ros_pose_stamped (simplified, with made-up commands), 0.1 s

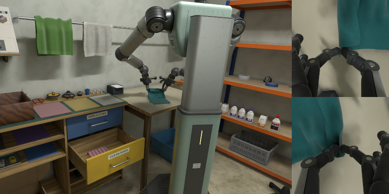R 651 -8 847, 59 24 -77, 81 -14 57, 0, tips 0 -11 143, 23 78 145, 0 7 144, -23 78 145. L 674 129 844, 51 -30 -80, -81 14 -57, 0, tips 0 10 144, 23 -78 145, 0 -7 145, -23 -78 145. Base. Camera -1039 490 1286, 94 -19 -29, -18 -98 6
right_pose: {position: {x: 0.6513, y: -0.0079, z: 0.8470}, orientation: {x: 0.688, y: 0.643, z: 0.315, w: 0.118}}
right_gripper: {position: 0.0000}
right_thumb: {thumb_x: 0.0000, thumb_y: -0.0106, thumb_z: 0.1432}
right_index: {index_x: 0.0230, index_y: 0.0778, index_z: 0.1449}
right_middle: {middle_x: 0.0000, middle_y: 0.0065, middle_z: 0.1440}
right_ring: {ring_x: -0.0230, ring_y: 0.0777, ring_z: 0.1450}
left_pose: {position: {x: 0.6736, y: 0.1288, z: 0.8442}, orientation: {x: -0.589, y: 0.745, z: -0.292, w: 0.113}}
left_gripper: {position: 0.0000}
left_thumb: {thumb_x: 0.0000, thumb_y: 0.0104, thumb_z: 0.1436}
left_index: {index_x: 0.0230, index_y: -0.0780, index_z: 0.1448}
left_middle: {middle_x: 0.0000, middle_y: -0.0072, middle_z: 0.1454}
left_ring: {ring_x: -0.0230, ring_y: -0.0777, ring_z: 0.1449}
base: {forward: 0.0000, left: 0.0000, turn_left: 0.000}

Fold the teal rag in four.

right_pose: {position: {x: 0.6665, y: -0.0104, z: 0.8361}, orientation: {x: 0.684, y: 0.642, z: 0.323, w: 0.127}}
right_thumb: {thumb_x: 0.0000, thumb_y: 0.0020, thumb_z: 0.1375}
right_index: {index_x: 0.0230, index_y: 0.0778, index_z: 0.1448}
right_middle: {middle_x: 0.0000, middle_y: -0.0120, middle_z: 0.1342}
right_ring: {ring_x: -0.0230, ring_y: 0.0774, ring_z: 0.1451}
left_pose: {position: {x: 0.6889, y: 0.1262, z: 0.8331}, orientation: {x: -0.586, y: 0.742, z: -0.303, w: 0.120}}
left_thumb: {thumb_x: 0.0000, thumb_y: 0.0060, thumb_z: 0.1414}
left_index: {index_x: 0.0230, index_y: -0.0776, index_z: 0.1450}
left_middle: {middle_x: 0.0000, middle_y: 0.0020, middle_z: 0.1411}
left_ring: {ring_x: -0.0230, ring_y: -0.0776, ring_z: 0.1450}
